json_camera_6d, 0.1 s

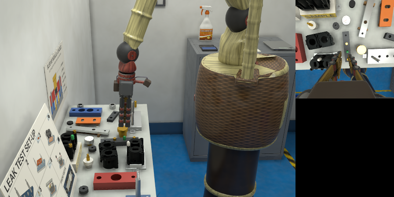R -92 86 1384, -7 92 40, -5 -40 92, 22. Camera 1611, 0 -91 -41
{"arm": {"position": [-0.092, 0.086, 1.384], "rotation": [-0.997, -0.043, -0.070, -0.047, -0.399, 0.916], "gripper": 0.022}}

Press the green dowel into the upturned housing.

{"arm": {"position": [-0.094, 0.108, 1.406], "rotation": [-0.996, -0.046, -0.072, -0.047, -0.407, 0.912], "gripper": 0.022}}
